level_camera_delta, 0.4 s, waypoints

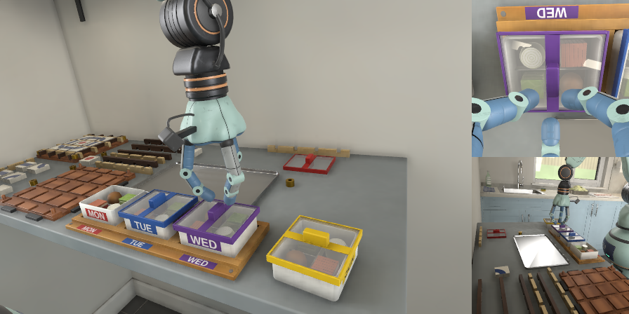R -44 207 420, 1 100 0, -51 1 86, 24, tips 0 -21 146, 17 10 146, -17 10 146. Base. Camera 1146, -4 34 94, 99 11 0

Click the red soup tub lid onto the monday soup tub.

R590502618502501499501t500500500i501500501m499500500 B500500500
